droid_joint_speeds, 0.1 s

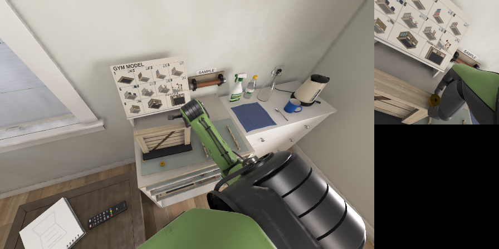R joints 10 20 119 -97 32, 495 -289 231, 0 -1 -100, 86 -50 1, 18, tips 14 23 125, 15 69 125, 7 44 76, -10 41 68. Torso joints 893. Base. Head -33 52. Camera 113 -41 791, 52 -34 -79, -55 -84 0

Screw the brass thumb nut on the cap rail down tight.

[0.00, 0.00, 0.00, 0.00, 0.00, 0.83, -0.057, 0.028, 0.000, 0.060, -0.026, 0.000, 0.000, 0.000, 0.000, 0.000, 0.000, 0.000, 0.000, 0.000, 0.000, 0.00, 0.00, 0.00]
